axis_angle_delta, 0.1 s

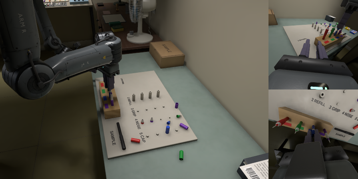R 211 -17 906, 0 0 -100, 53 -85 0, 13. L 161 197 876, 80 -57 -20, -58 -82 0, 26. Base. Camera 176 -724 1409, 17 78 -60, 98 -20 0

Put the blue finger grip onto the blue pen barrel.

right position: 0.0 0.0 -0.8; rotation: 0.98 0.21 -0.01 0.1; gripper: 0.8
left position: 0.0 0.0 0.0
base: 0.0 0.0 0.0
